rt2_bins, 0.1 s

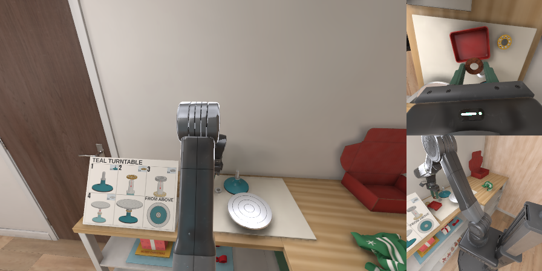R 571 -108 1004, -3 16 -99, 100 1 -3, 43. Base. Camera -76 -9 1554, 91 -9 -41, -10 -100 0

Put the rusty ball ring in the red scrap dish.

0 126 135 121 129 129 118 179 128 128 128
